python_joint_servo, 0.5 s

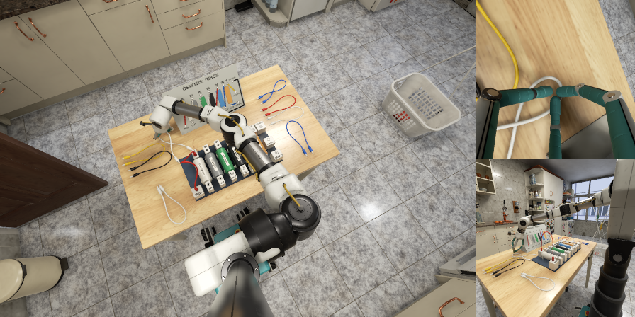R joints 76 3 -93 41 -105 53 -87, 754 108 46, 37 18 -91, 61 -79 9, 6, tips 0 -11 198, 7 4 197, -8 4 197. Torso joints 383. Base. Camera 48 -27 1122, 32 -16 -93, -44 -90 0
arm.servo_j([1.329, 0.046, -1.619, 0.711, -1.825, 0.916, -1.510])
arm.gripper.move(0.006)
arm.move_thumb(0.000, -0.011, 0.198)
arm.move_index(0.007, 0.004, 0.197)
arm.move_middle(-0.008, 0.004, 0.197)
torso.move(0.383)
base.move(0.000, 0.000, 0.000)

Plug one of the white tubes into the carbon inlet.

arm.servo_j([1.396, 0.233, -1.654, 1.035, -1.729, 1.240, -1.369])
arm.gripper.move(0.037)
arm.move_thumb(0.000, -0.024, 0.200)
arm.move_index(0.022, 0.013, 0.200)
arm.move_middle(-0.022, 0.013, 0.199)
